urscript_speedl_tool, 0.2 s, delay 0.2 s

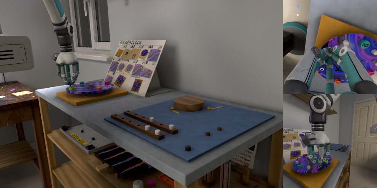R -369 213 1170, 0 100 0, 100 0 4, 9, tips 0 -12 147, 12 -4 146, 7 10 148, -8 10 148, -12 -4 147. Base. Camera 295, -1 24 97, 100 4 0

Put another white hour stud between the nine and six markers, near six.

speedl(in_tool([0.000, 0.000, 0.026, 0.00, 0.00, 0.00]), a=5)
rq_move(255)
set_thumb([0.000, 0.000, 0.000])
set_index([0.000, 0.000, 0.000])
set_middle([0.000, 0.000, 0.000])
set_ring([0.000, 0.000, 0.000])
set_little([0.000, 0.000, 0.000])
set_base([0.000, 0.000, 0.00])
